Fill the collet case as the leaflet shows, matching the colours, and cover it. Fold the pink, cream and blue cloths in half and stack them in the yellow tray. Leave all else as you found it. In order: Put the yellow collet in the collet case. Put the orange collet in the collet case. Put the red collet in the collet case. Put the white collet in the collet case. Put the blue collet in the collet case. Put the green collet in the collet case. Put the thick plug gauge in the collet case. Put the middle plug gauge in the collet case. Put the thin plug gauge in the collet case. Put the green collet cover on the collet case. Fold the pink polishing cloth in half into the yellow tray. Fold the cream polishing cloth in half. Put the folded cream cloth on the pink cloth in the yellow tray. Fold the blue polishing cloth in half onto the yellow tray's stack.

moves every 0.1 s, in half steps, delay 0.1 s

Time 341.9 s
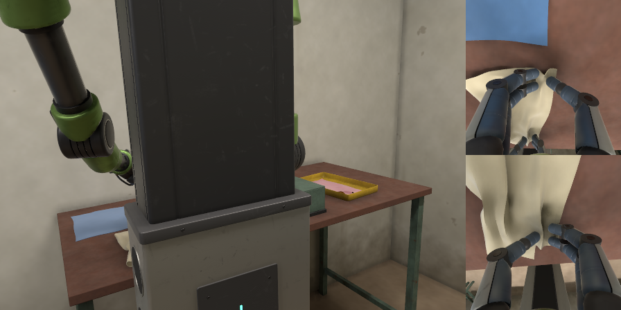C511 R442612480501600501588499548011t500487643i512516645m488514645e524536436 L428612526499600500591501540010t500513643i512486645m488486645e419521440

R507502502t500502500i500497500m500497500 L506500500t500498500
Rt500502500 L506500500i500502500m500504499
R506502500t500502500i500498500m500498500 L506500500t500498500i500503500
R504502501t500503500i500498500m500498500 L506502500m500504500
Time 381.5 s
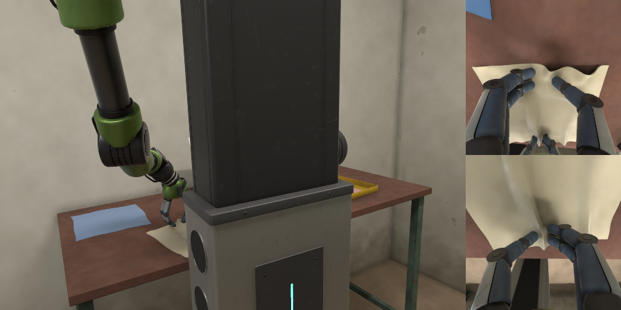C511 R477612493499600500583501556013t500483645i512514646m488513646e548535441 L448612532500600500583500556026t500522646i512479646m488479646e439527440

R499504498 L499502498m500497501
Li500499501
hold
Ri500501500
hold
Rt500499501
hold
Lm500498501
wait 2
R499498498
R499494498 Lm500498501
R499488498
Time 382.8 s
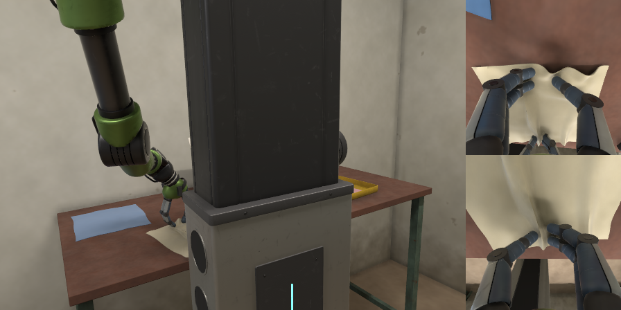C511 R477612493499600500583501556014t500483645i512514646m488513646e548535441 L448612532500600500583500556026t500522645i512479647m488479647e439527441

R502484499
R504484501t500499500i500502500m500502500
R507488504t500498500i500504500m500504500
R510494505t500494500i500508500m500508500
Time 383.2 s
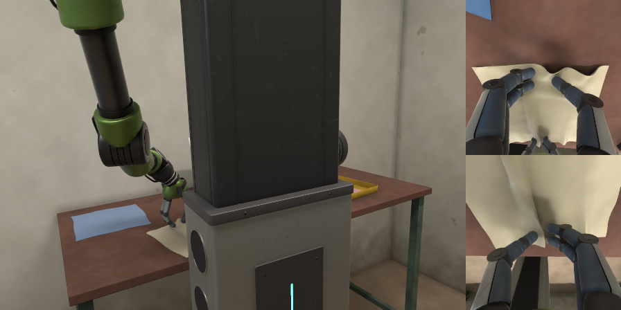C511 R477610494499600500583501556015t500483646i512515646m488514646e548535441 L448612532500600500583500556026t500522645i512479647m488479647e439527441

R510500505t500494500m500508500
R507506502
R502512499 Lm500499501
R499514498m500501500
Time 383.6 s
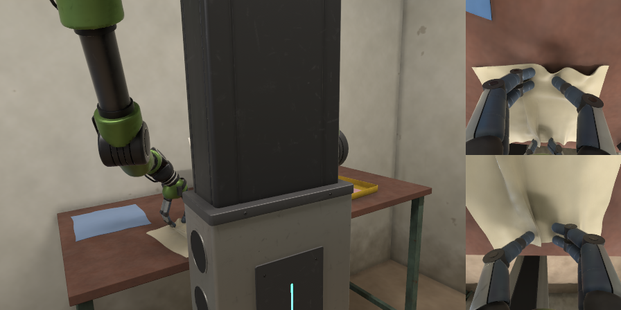C511 R478610495499600500583501556028t500477646i512522646m488522646e548535440 L448612532500600500583500556026t500522645i512479647m488479647e439527441

R499512498
hold
hold
hold
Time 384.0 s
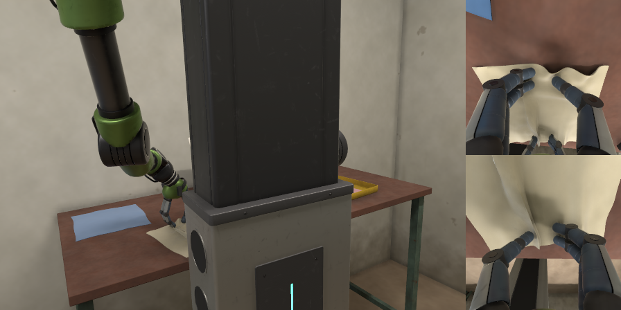C511 R478612495499600500582501557030t500476646i512522646m488523646e548535441 L448612532500600500583500556026t500522645i512479647m488479647e439527441

hold
R500502500
Lm500499500
hold
R499504498m500500501
hold
R499502498
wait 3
Rt500502499i500499500m500498500 Lt500498499i500502499m500502499
R498502499t500506498i500497499m500496499 L502502499t500494498i500505499m500505499
R497502497t500509497i500494498m500493498 L504502499t500491497i500507498m500507498
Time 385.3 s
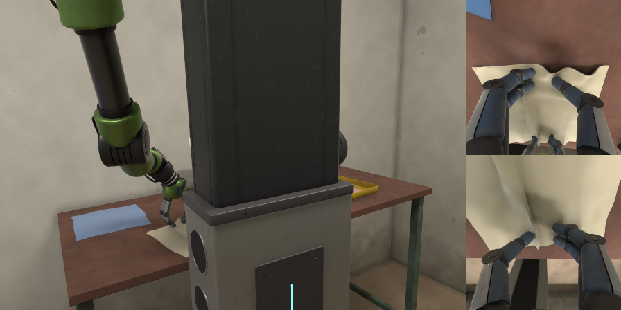C511 R478612495499600500583501556029t500477645i512522646m488523647e548535441 L448612532500600500583500556024t500521645i512479646m488480646e439527441

R494502495t500508498 L504502501
R494502495i500495499m500493498 L506500500t500495499i500507499m500505499
R494502495t500504499m500495499 L507500502t500497499
R496502495i500497500m500496499 Lt500497500i500505499m500503500
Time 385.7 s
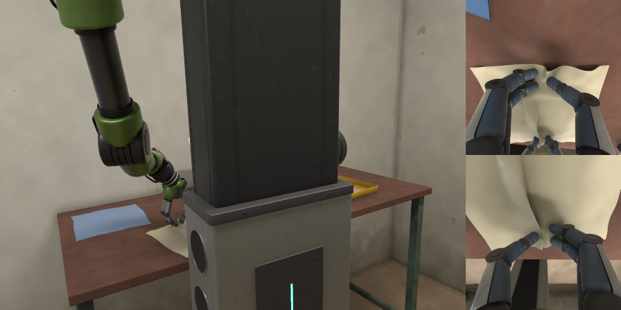C511 R477612494499600500582501557014t500485643i512516644m488517645e548536441 L448612532500600500583500556011t500513643i512484645m488486645e439527441

R496500495t500503500i500497500m500496500 L504502501t500497500i500505499
R496502495 L504502501m500502500
R494502495t500502500m500496500 L504500501t500498500i500505499m500503500
R494502493t500502500i500497500m500496500 L507500502t500498499i500506499
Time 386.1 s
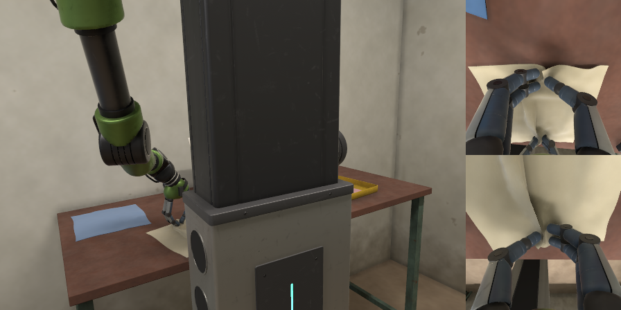C511 R477612494499600500583501557009t500488643i512514644m488515645e548535441 L449612533500600500583500556005t500510643i512486645m488489645e439527441

R494504493t500502500m500495499 Lt500498499
R494504493 L505502503t500498499i500505499m500502499
R494502493t500502500i500497500m500494499 L504502501t500498500
R494502493m500494499 L504500501
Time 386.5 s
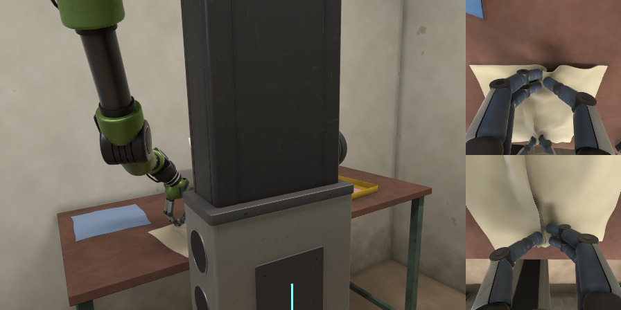C511 R476612493499600500582501557006t500490643i512512645m488515645e548535441 L450612533500600500583500556000t500508642i512489645m488491644e439526442

R494502493t500502499 L504500501m500501500
Rt500503499i500497499m500495499 L505502503t500499500m500501500
Li500504499m500501500
Lt500499500m500501500
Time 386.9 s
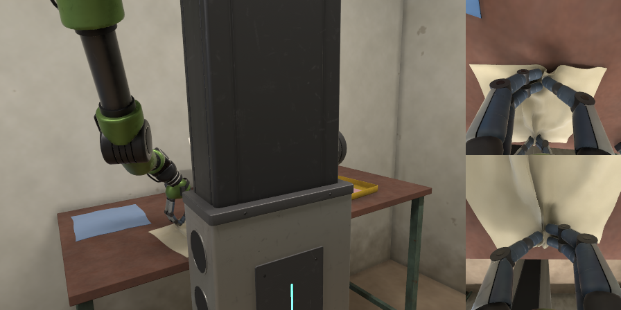C511 R475612493499600500582501557003t500491643i512511645m488511645e548536442 L450612533500600500583500556000t500507642i512489645m488492644e440526442

Lm500501500
R499502498 Lt500499500
Li500505499m500501500
Lt500499500
hold
Rt500504499i500495499m500495499 Lt500497499i500507499m500502500
Rt500510495i500490497m500490497 L501500498t500490495i500512496m500507497
Rt500513493i500488495m500487495 L501498498t500488494i500515495m500510496
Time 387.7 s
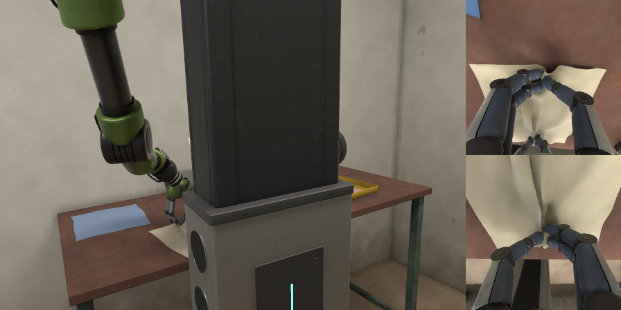C511 R475612493499600500582501557002t500492643i512511645m488511645e548536442 L450612534500600500583500557000t500506642i512489645m488494644e440526443

R499500498t500513493i500488495m500487495 Lt500488494i500515494
Lm500508496
L499498498t500488494
hold
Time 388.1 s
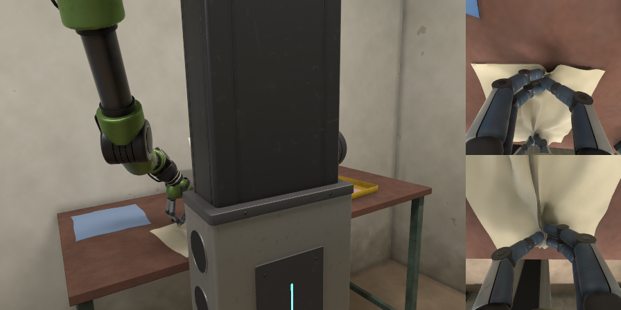C511 R475612493499600500583501556000t500493642i512509644m488509644e548536442 L451612534500600500583500556000t500504642i512491645m488498643e440526442

hold
R499498496 L499496498
R499494498 L499492498
R499488498 L499488498i500515494
R499484498 L499484498
R499480498 L499480498
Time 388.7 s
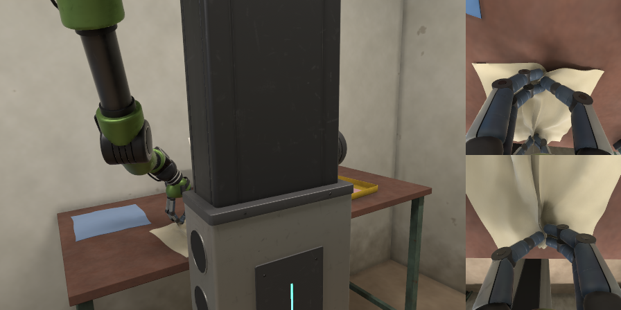C511 R475611493499600500583501556000t500493642i512509644m488509645e548536441 L450611534500600500583500556000t500504642i512491645m488498643e440526442

R499478498 L499476498m500508497
R501474498 L499474498
R501470498 L499470498t500487493
R501466498 L501468498m500508496
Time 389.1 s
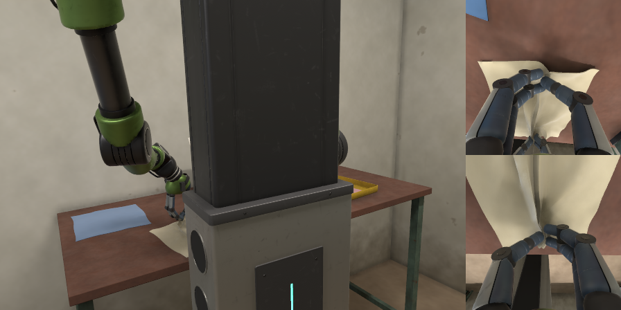C511 R475608493499600500582501557000t500493642i512509644m488509645e548535441 L450608534500600500583500556000t500504642i512491646m488498643e440527441

R499464498 L501464498
R499462498 L501460498
R499460498 L499458498
R499456498 L499454498
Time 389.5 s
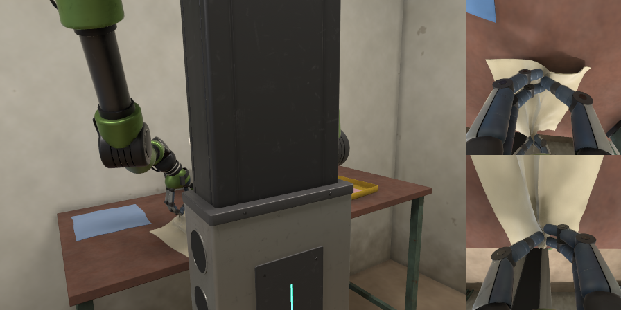C511 R475603493499600500583501556000t500493642i512509644m488509645e549535440 L450602534500600500583500556000t500504642i512491646m488498643e440528439

R499452498 L499452498500502500500
R498450499 L500450500
R498448499500502500500 L500448500500504500500
R496446499 L501446502
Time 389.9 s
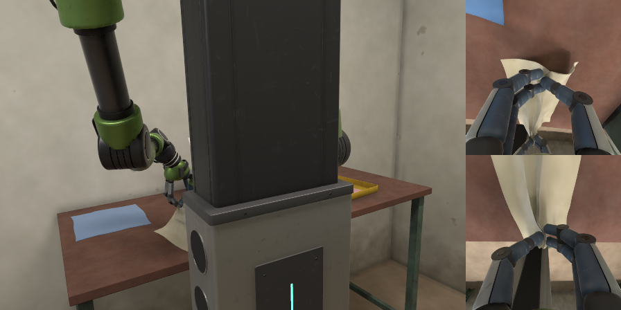C511 R475595493499600500583501556000t500493642i512509644m488509645e550535440 L450595534500600501583500556000t500504642i512491646m488498643e440528438

R496444499 L499444502500504500500
R494444500 L499444502500504500500
R493444498 L499444502500506500500
R491444498499502498500 L499444502500506500500
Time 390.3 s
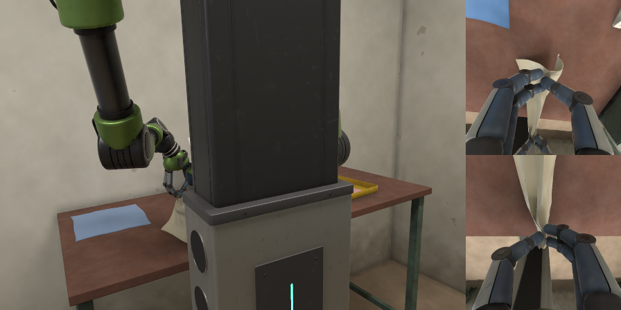C511 R474587493499600500583501556000t500493642i512509644m488509645e549535440 L450586534500600501584499554000t500504642i512491646m488498643e440528438

R493446498 L499446502500506500500
R496462499 L499460502
R498478499
L500490500498502501500
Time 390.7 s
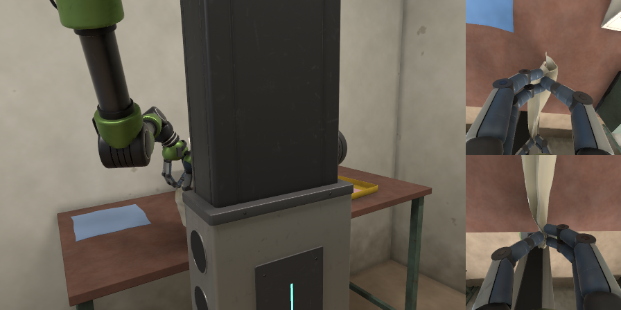C511 R473578493499600500583501555000t500493642i512509644m488509645e548535442 L450578535500600501586499551000t500504642i512491646m488498643e439528439

hold
hold
hold
hold
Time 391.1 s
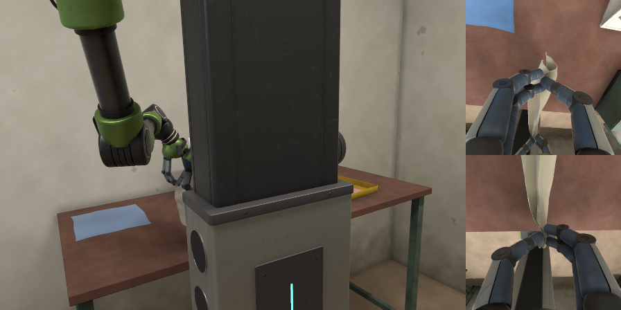C511 R473577493500600500584501555000t500493642i512509644m488509645e548536442 L450577535500600500586500551000t500504642i512491646m488498643e439527440

hold
hold
hold
hold
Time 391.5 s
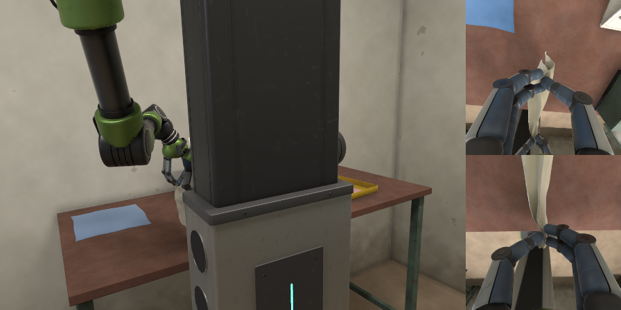C511 R473577493500600500584501555000t500493642i512509644m488509645e548536442 L450577535500600500586500551000t500504642i512491646m488498643e439527440

hold
Li500515493
hold
hold
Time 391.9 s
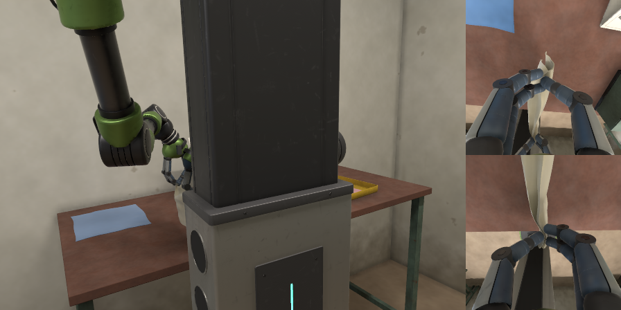C511 R473577493500600500584501555000t500493642i512509644m488509645e548536442 L450577535500600500586500551000t500504642i512491646m488498643e439527440

hold
hold
hold
hold
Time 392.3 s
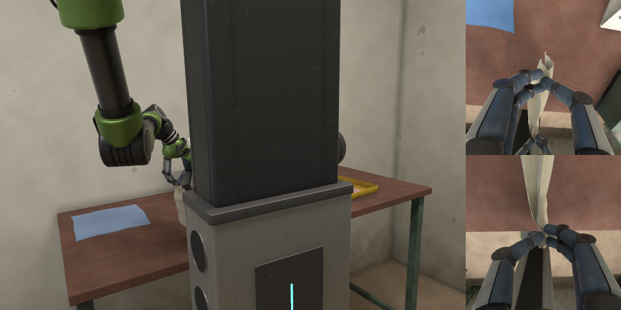C511 R473577493500600500584501555000t500493642i512509644m488509645e548536442 L450577535500600500586500551000t500504642i512491646m488498643e439527440

hold
hold
hold
L501498498502500499500
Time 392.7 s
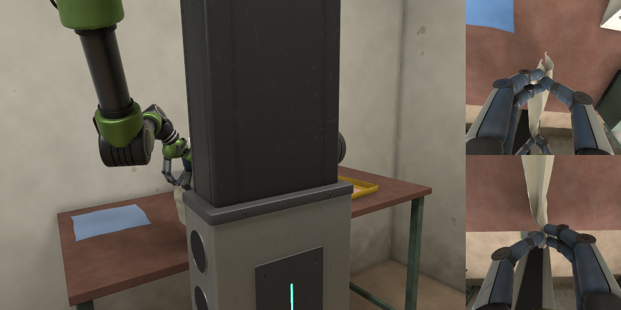C511 R473577493500600500584501555000t500493642i512509644m488509645e548536442 L450577535500600500586500551000t500504642i512491646m488498643e439527440

hold
hold
L499498498
hold
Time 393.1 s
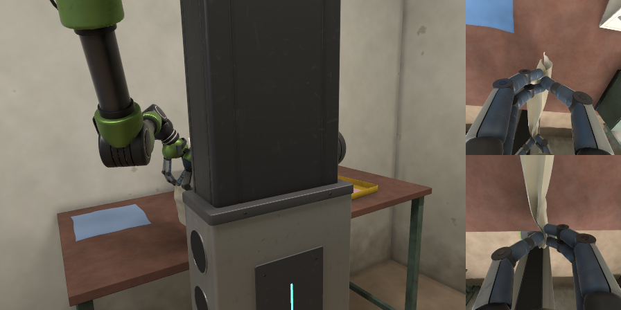C511 R473577493500600500584501555000t500493642i512509644m488509645e548536442 L450577535500600500586500551000t500504642i512491646m488498643e439527440

hold
hold
hold
hold
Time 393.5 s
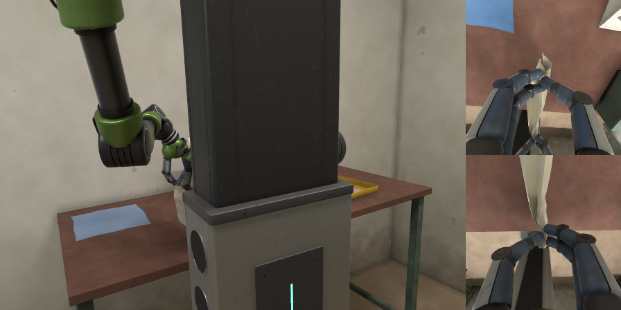C511 R473577493500600500584501555000t500493642i512509644m488509645e548536442 L450577535500600501586499551000t500504642i512491646m488498643e439527440

hold
hold
hold
hold
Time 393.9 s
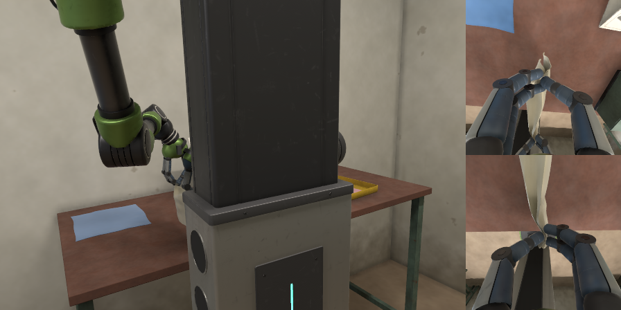C511 R473577493500600500584501555000t500493642i512509644m488509645e548536442 L450577535500600501586499551000t500504642i512491646m488498643e439527440

hold
hold
hold
hold
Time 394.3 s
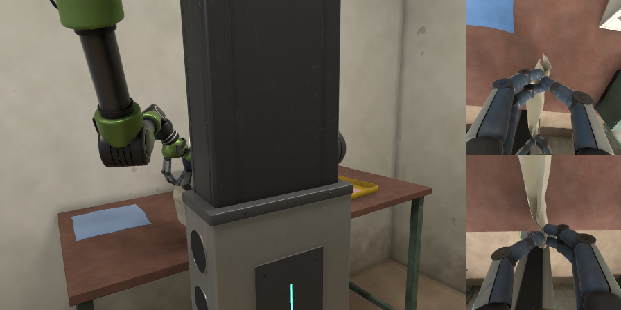C511 R473577493500600500584501555000t500493642i512509644m488509645e548536442 L450577535500600501586499551000t500504642i512491646m488498643e439527440

hold
hold
hold
hold
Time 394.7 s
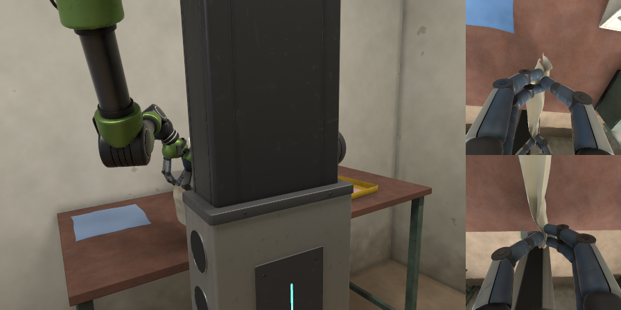C511 R473577493500600500584501555000t500493642i512509644m488509645e548536442 L450577535500600501586499551000t500504642i512491646m488498643e439527440

hold
hold
hold
hold
hold
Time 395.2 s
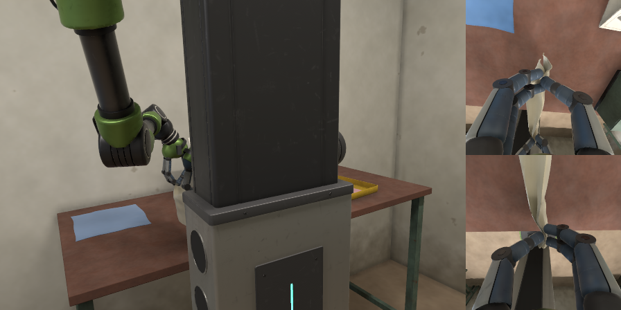C511 R473577493500600500584501555000t500493642i512509644m488509645e548536442 L450577535500600501586499551000t500504642i512491646m488498643e439527440

hold
hold
hold
hold
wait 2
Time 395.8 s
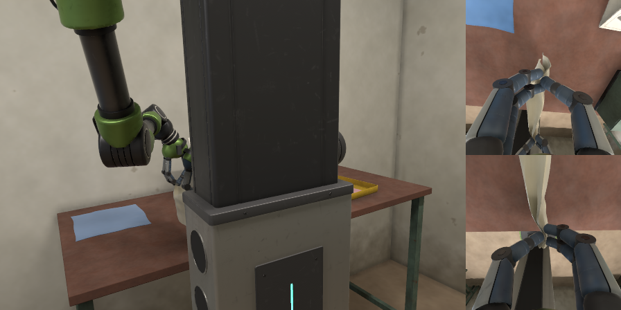C511 R473577493500600500584501555000t500493642i512509644m488509645e548536442 L450577535500600501586499551000t500504642i512491646m488498643e439527440

hold
hold
hold
hold
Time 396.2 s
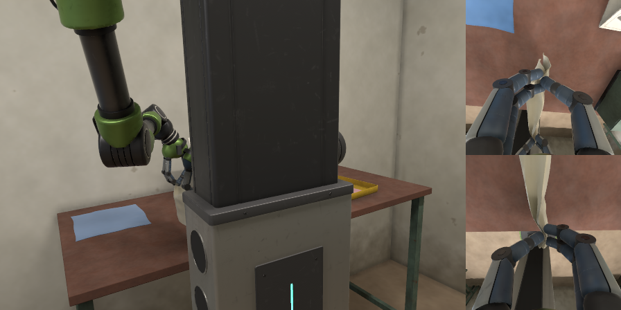C511 R473577493500600500584501555000t500493642i512509644m488509645e548536442 L450577535500600501586499551000t500504642i512491646m488498643e439527440

hold
hold
hold
hold
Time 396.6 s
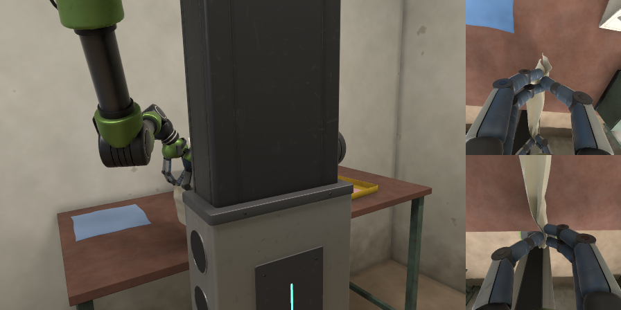C511 R473577493500600500584501555000t500493642i512509644m488509645e548536442 L450577535500600501586499551000t500504642i512491646m488498643e439527440

hold
hold
hold
hold
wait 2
